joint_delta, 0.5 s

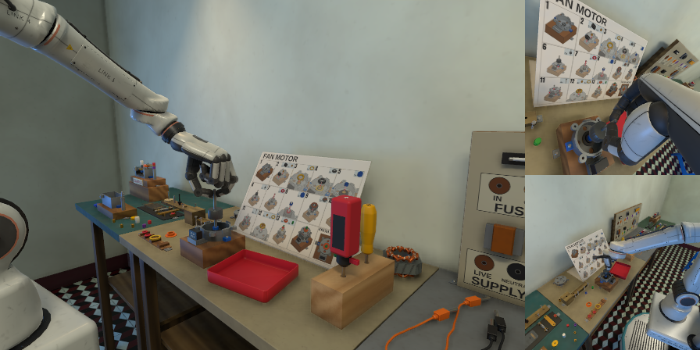R joints -10 -4 122 -66 65 76, 550 -49 160, 4 -8 -100, 54 -84 9, 0, tips 25 54 154, 26 78 156, 9 64 89, -14 60 80, -31 59 73. Torso joints 399. Base. Camera -56 -627 366, 81 56 -17, 57 -82 -1

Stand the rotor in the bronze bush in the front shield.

R500517520488470545500t501508497i501492496m500500500r500500500l501500500 B500500500
